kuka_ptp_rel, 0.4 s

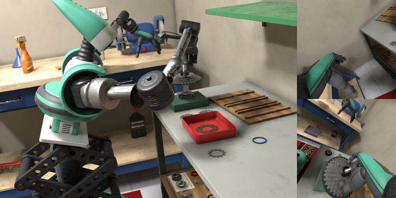R joints 115 51 -68 102 115 -81 -18, 511 -104 960, -7 1 -100, 26 97 -1, 42, tips 15 8 119, 15 86 119, 6 45 63, -10 42 56, -22 42 51. L joints 82 83 -21 129 88 -97 42, 453 298 985, 0 -1 -100, -100 0 0, 96, tips 15 12 123, 21 -106 124, 4 -106 125, -13 -107 122, -28 -104 102. Torso joints 91. Base. Camera 109 -1364 1315, 18 93 -32, 97 -22 -12

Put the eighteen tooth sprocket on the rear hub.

R: PTP_REL {A1 1.17, A2 -0.74, A3 0.77, A4 -1.12, A5 0.63, A6 -1.47, A7 0.51}
R: GRIP(46.7)
R: SET_thumb({thumb_x 0.9, thumb_y -1.1, thumb_z 4.0})
R: SET_index({index_x -0.1, index_y 2.5, index_z 4.0})
L: PTP_REL {A1 -0.03, A2 0.14, A3 0.06, A4 0.04, A5 0.11, A6 0.09, A7 -0.01}
